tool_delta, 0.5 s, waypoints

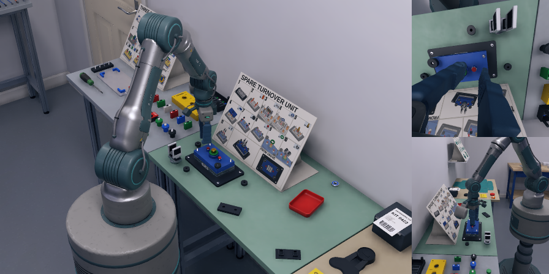R -34 1242 1742, -1 100 0, -20 0 98, 29. Base. Camera 2218, -1 58 81, 100 2 0

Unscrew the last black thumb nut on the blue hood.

R483433495501500627500 B500500500
